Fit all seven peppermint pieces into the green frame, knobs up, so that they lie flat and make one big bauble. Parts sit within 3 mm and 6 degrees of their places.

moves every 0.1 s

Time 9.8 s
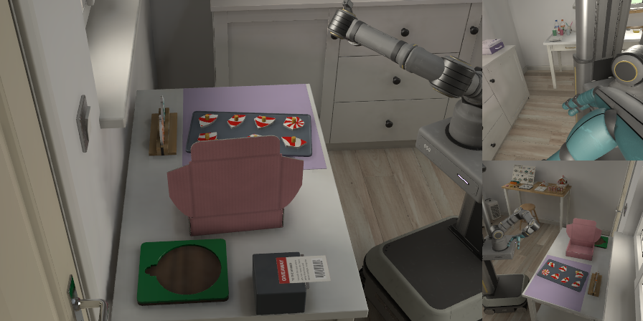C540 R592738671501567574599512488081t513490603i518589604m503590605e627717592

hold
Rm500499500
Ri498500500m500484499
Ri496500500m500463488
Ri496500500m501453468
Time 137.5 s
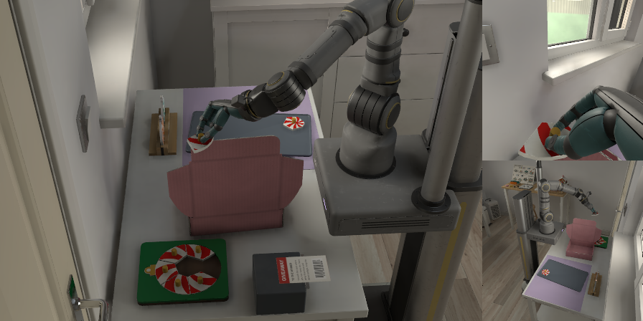C540 R478714526442575467450499586002t513529605i513550606m506537556e576657569

R503554472502481496500t501508498i501493498
R501560481502482496500t501509497i501492497m500500499
R500562488502484497500i501491497m500500498
R500563493502485497500t501510497i502490497
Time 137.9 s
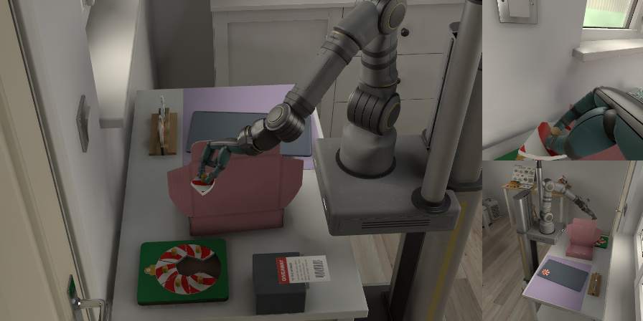C540 R480735516454578458432499573002t513529605i513550605m506537555e570657562

R501563495503486497500m500501498
R501562496503487497500
R501560495503488497500
R500559496502488497500
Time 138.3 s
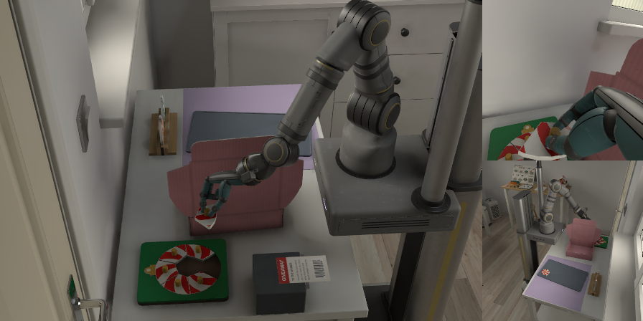C540 R480757514464581454421499561002t513529605i514550606m506538553e560661551

R500560496502488498500
R501558496502489498500e463528470
R501553496502491498500
R501543497501493499500
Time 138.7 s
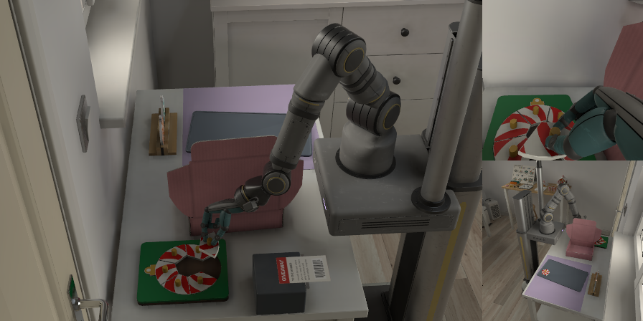C540 R481778512473584452413500550002t513529605i514550606m506538553e547670540

R500533499
R499521500500498500500
R500511500t501507498i500493498
R500503501t501505499i500495499m500499501
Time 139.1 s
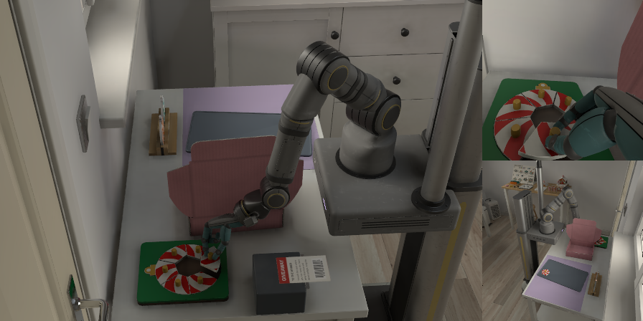C540 R481788512475584452411500546002t513529605i513550606m506538553e540677537

Rm500499502
Ri501495498m500499503
hold
hold
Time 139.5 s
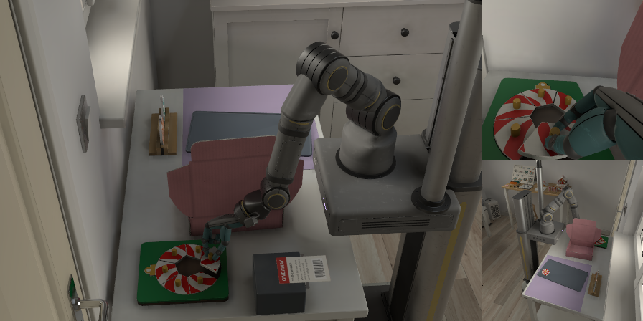C540 R481788512475584452411500546002t513529605i513550606m506537556e540677537

hold
hold
R499499501
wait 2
R500502501499497499500
R500504501497495499500
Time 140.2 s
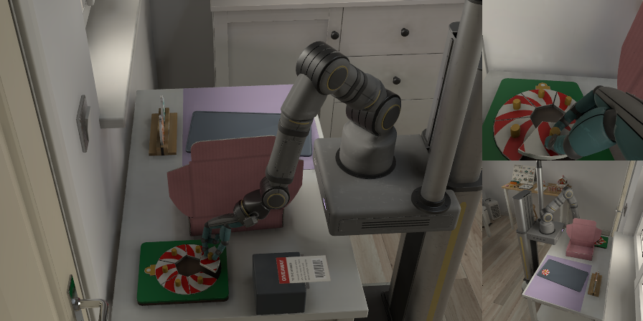C540 R481788512475584452411500546002t514529605i513550605m506537556e540677537

R501506501498495499500
R500507501
R500507501499499499500
R500507501
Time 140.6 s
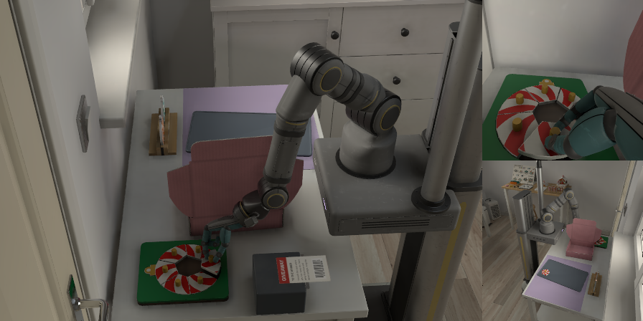C540 R481791512478583449409502542002t514529605i513550605m506537556e537678538

hold
R500502501500500500500
hold
hold
R500502501
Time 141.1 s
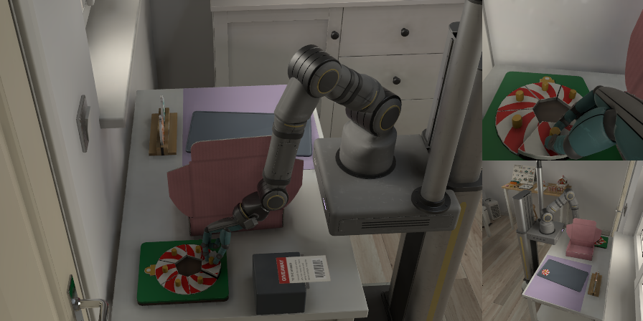C540 R481792512479583449409502542002t514529605i513550605m506537556e536679538

R500504501
R500505500
R500505500
R500504501500499500500
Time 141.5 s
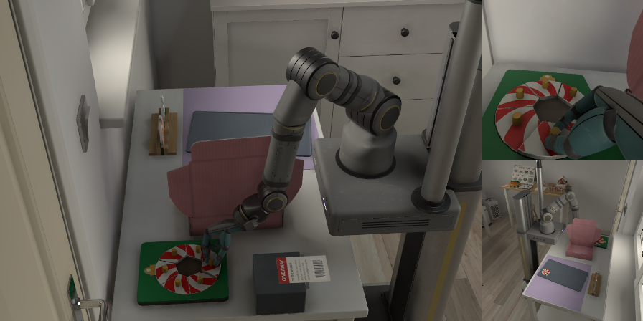C540 R481793512479583449409502542002t514529605i513550605m506537556e535680537

R500503502
hold
R500501502500499500500
R500500501
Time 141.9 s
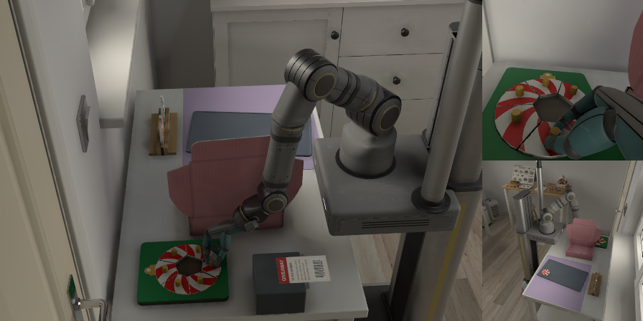C540 R481794512479583448409502541002t514529605i513550605m506537556e535681537

hold
hold
Rt500503499i500497499
Rt500499500i500499500
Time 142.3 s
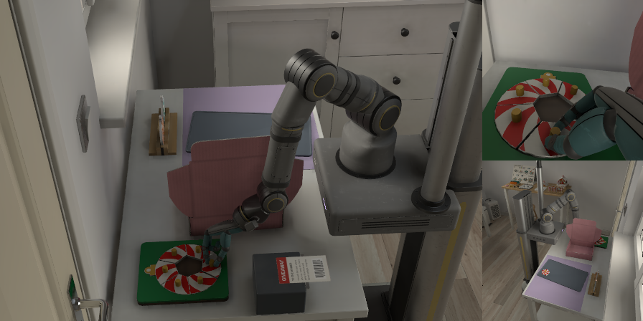C540 R481794512479583448408502540003t513529605i513551605m506537556e534681538

Ri500501500
Rt500498500i500502500
Rt500498500i500502500
Rt500497500i500503500
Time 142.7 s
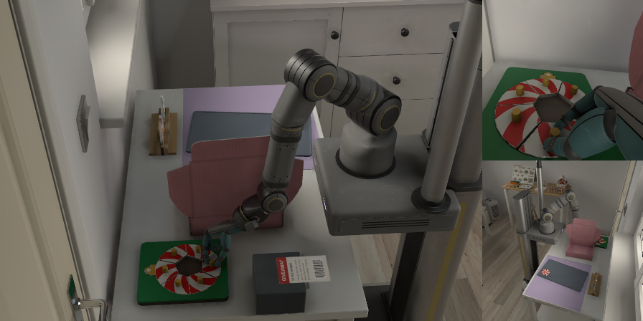C540 R481794512479583448408502540006t513526605i513553606m506537556e534681538

Rt500493500i500506500m500500502
Rt500495500i500505500m500500504
Rm500500504
Rm500499503
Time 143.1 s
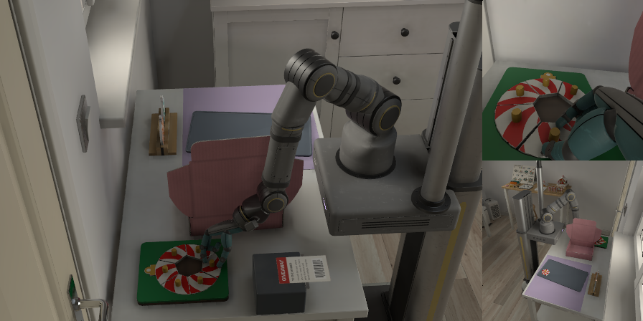C540 R481794512479583448408502540014t513521605i513558606m506536561e534681538

Rm499500502
hold
R500497501500501500500
R500492501500503501500m500500501
R500485501500506501500
R500480500500508501500
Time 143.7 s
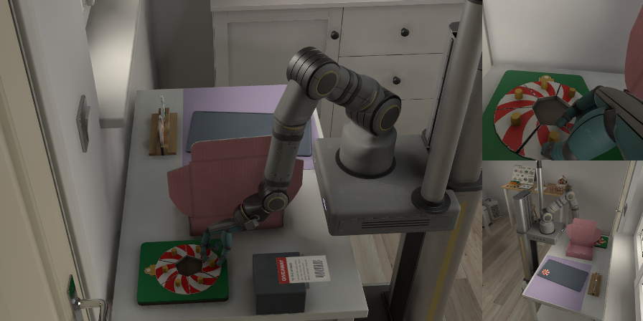C540 R481792512477583449410501543014t513521605i513558606m505536562e536679537

R498473497501507501500
R494465492
R489457485501499501500
R484451477501493500500
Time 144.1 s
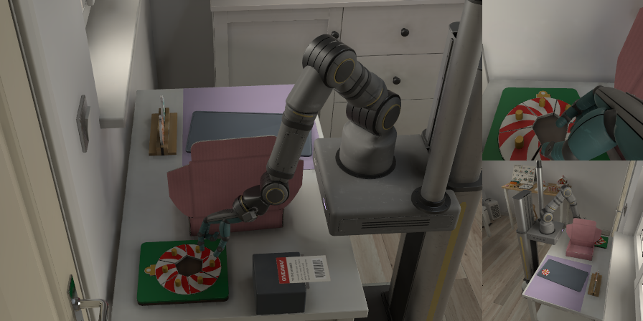C540 R480781510473583451412500548014t513521605i513558606m505536562e545672539

R480448472501488500500
R477447470501485499500
R476447469501484499500
R476448469501482500500
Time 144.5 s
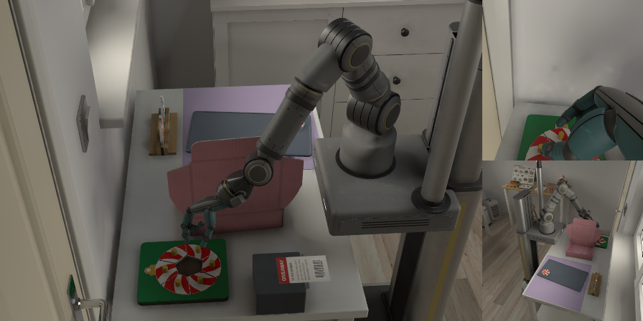C540 R472762499482584449406500533014t513521605i513558606m505536562e552666543

R477447473501481500500
R479447481501479500500
R484448494502478500500
R488451509502478500500
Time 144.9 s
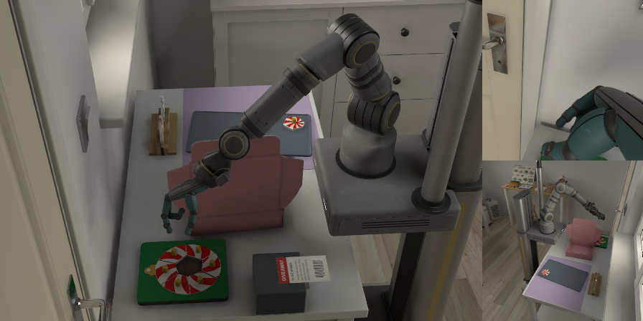C540 R466744491495585448400500509014t513521605i513558606m505536562e554665545

R494454524502478500500
R499459537502478500500
R503464547502479500500
R506469554502480500500
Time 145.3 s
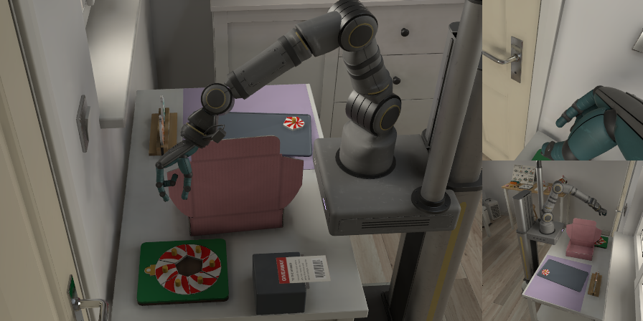C540 R465729502509587451402500482014t513521605i513558606m505536562e555661556

R509474558502482500500
R511478560502483501500
R512481561502484501500
R513484561502485500500
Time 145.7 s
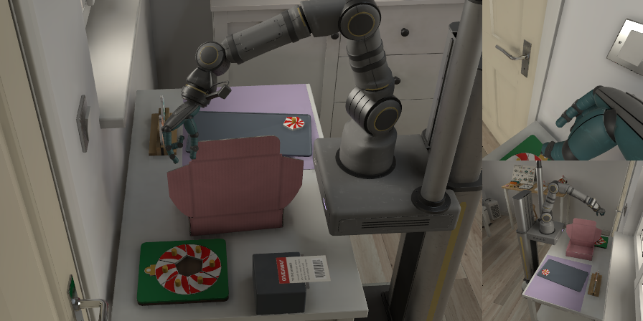C540 R469720523518588456408499461014t513521605i513558606m505536562e559659563

R513486562502487500500
R514489562501488500500
R515492562501489500500
R516495563501490500500
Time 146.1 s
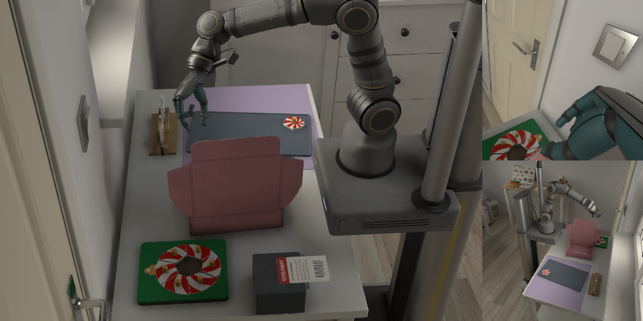C540 R474715545523589461415499447014t513521605i513558606m505536562e559659567

R518499562501492499500
R520503562500494499500
R521507561
R522510560499499499500
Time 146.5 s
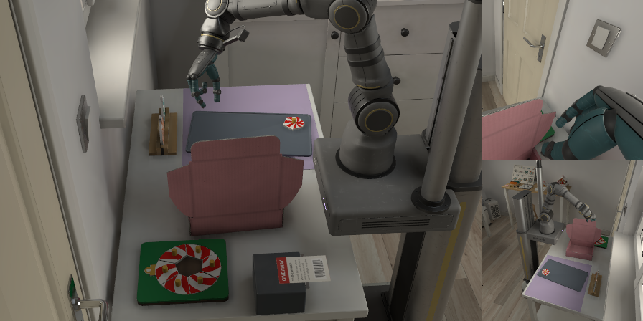C540 R481716568526589463420499441014t513521605i513558606m505536562e557659570

R523513559499500498500e488505508
R524516558499502498500
R525519556499503498500
R526521556498505498500
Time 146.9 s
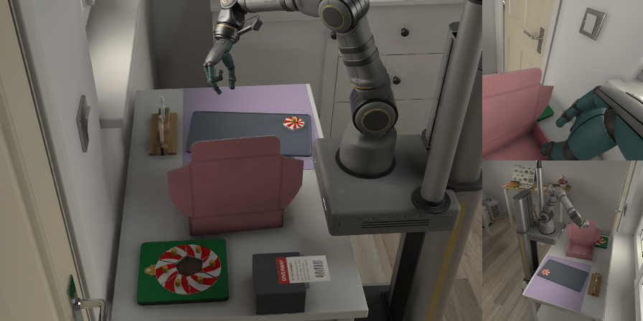C540 R490721589527588461418499442014t513521605i513558606m505536562e553661574

R526524555498506498500
R526526554497508498500
R527528552497509498500
R528529551497510497500
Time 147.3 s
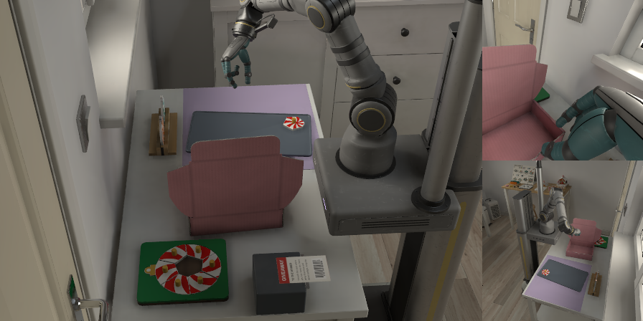C540 R499730608525586455413499450014t513521605i513558606m505536562e547665581

R528531550497510498500
R528533548496511498500
R529535547496512498500
R529536547496513498500e489529537
